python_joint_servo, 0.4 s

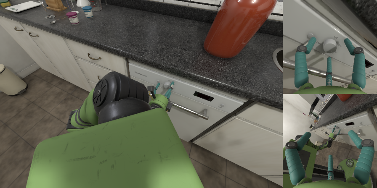R joints 34 23 -7 111 -70 84 -23, 418 -42 992, -10 99 -11, 96 6 -28, 102. L joints -44 19 -4 135 -81 -61 -26, 319 397 779, 71 71 0, 33 -33 89, 82. Torso joints 581. Camera 72 70 1241, 17 56 -81, 96 -30 0
right.servo_j([0.587, 0.398, -0.120, 1.944, -1.227, 1.473, -0.399])
right.gripper.move(0.102)
left.servo_j([-0.775, 0.326, -0.076, 2.356, -1.413, -1.068, -0.450])
left.gripper.move(0.082)
torso.move(0.581)

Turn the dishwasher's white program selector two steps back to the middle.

left.servo_j([-0.811, 0.310, -0.104, 2.371, -1.465, -1.079, -0.429])
